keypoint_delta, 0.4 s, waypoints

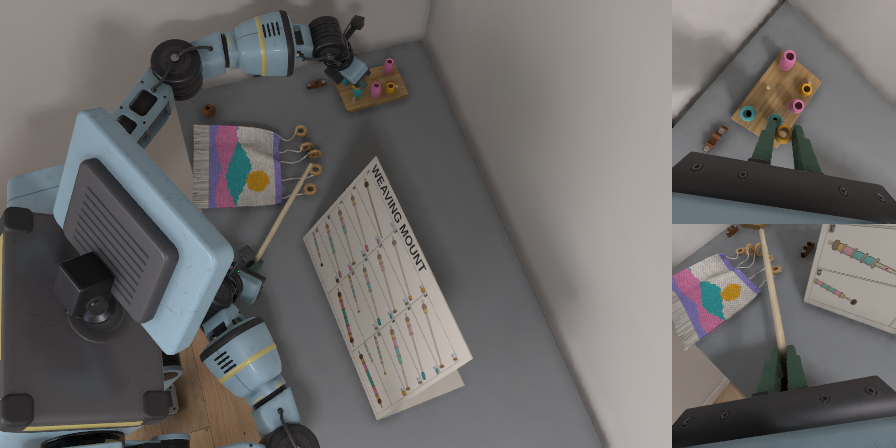R -125 1393 573, 33 70 64, 89 -1 -46, 9. L 94 1357 1019, 37 91 18, 66 -12 -74, 23. Base. Camera 1440, 3 90 43, 100 -3 0

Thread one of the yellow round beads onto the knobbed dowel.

R500500500508500495492500504 L494491478450515456479513420 B500500500
